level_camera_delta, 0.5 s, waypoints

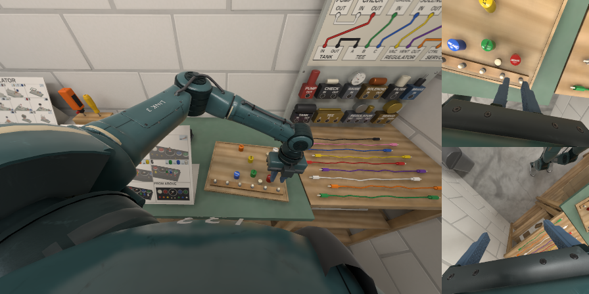R 553 129 -81, 0 100 0, -86 0 52, 110. L 208 489 296, -1 100 0, 99 1 -11, 25. Base. Head 31 47. Camera 575, 0 73 68, 100 0 0

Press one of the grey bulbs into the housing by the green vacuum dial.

R500501500500500500500 L515522485500514499500 E499500
